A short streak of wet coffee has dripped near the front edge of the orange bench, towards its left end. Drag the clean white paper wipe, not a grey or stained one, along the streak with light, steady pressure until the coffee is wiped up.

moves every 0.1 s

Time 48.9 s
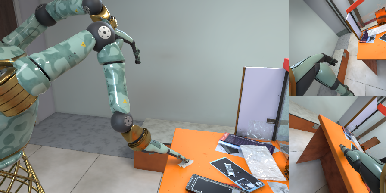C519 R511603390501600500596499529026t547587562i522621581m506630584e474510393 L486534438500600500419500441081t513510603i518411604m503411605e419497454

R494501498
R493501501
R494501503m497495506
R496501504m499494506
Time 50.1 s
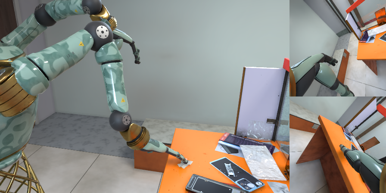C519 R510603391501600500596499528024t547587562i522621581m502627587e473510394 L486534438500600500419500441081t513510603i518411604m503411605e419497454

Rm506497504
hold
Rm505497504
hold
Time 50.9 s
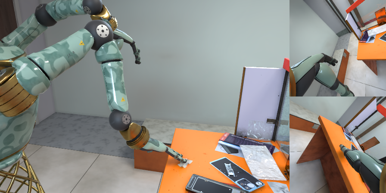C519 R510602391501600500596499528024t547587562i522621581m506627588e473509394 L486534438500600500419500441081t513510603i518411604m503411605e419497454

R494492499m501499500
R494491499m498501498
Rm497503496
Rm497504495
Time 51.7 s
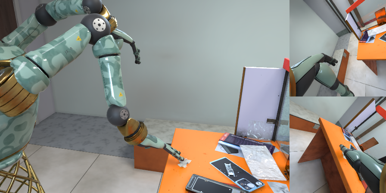C519 R508599390500600500596500528023t547587562i522621581m504625590e472505393 L486534438500600500419500441081t513510603i518411604m503411605e419497454

hold
hold
hold
hold
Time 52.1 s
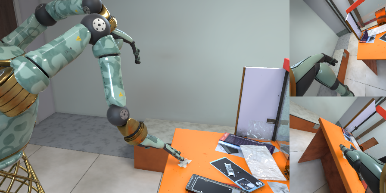C519 R508599390500600500596500528023t547587562i522621581m504625590e472505393 L486534438500600500419500441081t513510603i518411604m503411605e419497454

hold
hold
hold
hold
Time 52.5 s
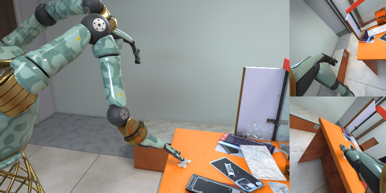C519 R508600390500600500596500528023t547587562i522621581m504625590e472505393 L486534438500600500419500441081t513510603i518411604m503411605e419497454

hold
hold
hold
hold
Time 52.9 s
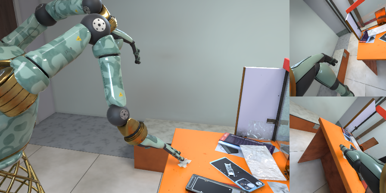C519 R508599390500600500596500528023t547587562i522621581m504625590e472505393 L486534438500600500419500441081t513510603i518411604m503411605e419497454

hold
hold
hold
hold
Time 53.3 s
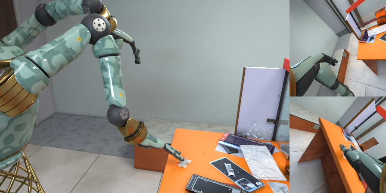C519 R508600390500600500596500528023t547587562i522621581m504625590e472505393 L486534438500600500419500441081t513510603i518411604m503411605e419497454

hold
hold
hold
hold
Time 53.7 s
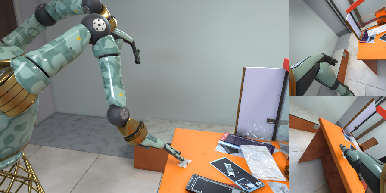C519 R508600390500600500596500528023t547587562i522621581m504625590e472505393 L486534438500600500419500441081t513510603i518411604m503411605e419497454

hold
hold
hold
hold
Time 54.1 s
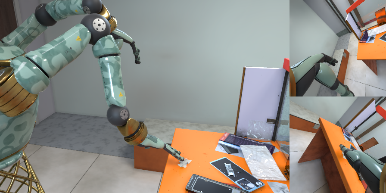C519 R508600390500600500596500528023t547587562i522621581m504625590e472505393 L486534438500600500419500441081t513510603i518411604m503411605e419497454

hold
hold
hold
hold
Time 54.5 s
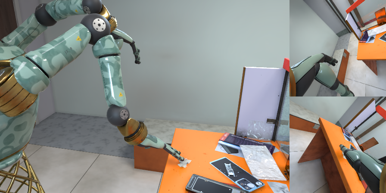C519 R508600390500600500596500528023t547587562i522621581m504625590e472505393 L486534438500600500419500441081t513510603i518411604m503411605e419497454

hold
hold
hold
R502499501
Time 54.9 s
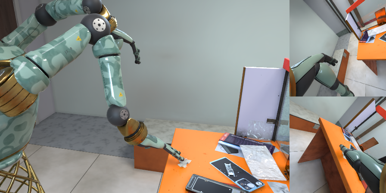C519 R508600390500600500596500528023t547587562i522621581m504625590e472505393 L486534438500600500419500441081t513510603i518411604m503411605e419497454

R504499503
R505501504
R505504504
R503506503
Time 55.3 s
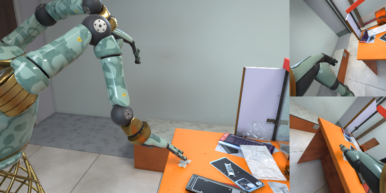C519 R511600392500600500596500528023t547587562i522621581m504625590e472506393 L486534438500600500419500441081t513510603i518411604m503411605e419497454

R500507501
R499506500
R499505500m499503496
Rm499503496
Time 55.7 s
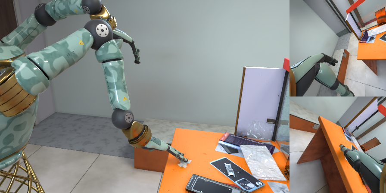C519 R511602392501600500596499528024t547587562i522621581m504627588e473509394 L486534438500600500419500441081t513510603i518411604m503411605e419497454

hold
Rm500503495
hold
R498501499m500503495
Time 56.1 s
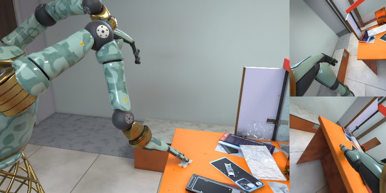C519 R511603392501600500596499528025t547587562i522621581m504629586e473509394 L486534438500600500419500441081t513510603i518411604m503411605e419497454

Rm500503495
R498501500m499503494
R498501501m499503494
R498501503m499503494
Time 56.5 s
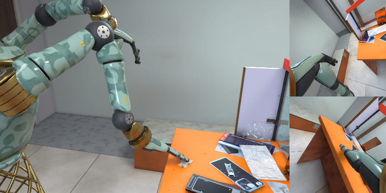C519 R511603392500600500596500528026t547587562i522621581m503631584e473509394 L486534438500600500419500441081t513510603i518411604m503411605e419497454

R499500504m500503493
R499500505m501503493
R500500506m501500498
R500500505m500498503
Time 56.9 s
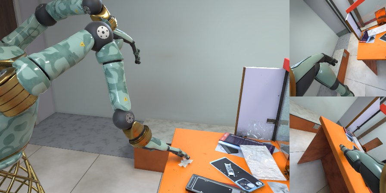C519 R511604394500600500596500528027t547587562i522621581m503633578e473510395 L486534438500600500419500441081t513510603i518411604m503411605e419497454

R500501505m500497505
R500501505m500498504
R501500506m500498504
R502500508m501498504
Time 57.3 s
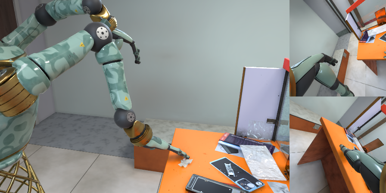C519 R512604397500600500596500528026t547587562i522621581m503631582e472510396 L486534438500600500419500441081t513510603i518411604m503411605e419497454

R502501510
R502501512
R502501512m503498503
R502501511m504497503
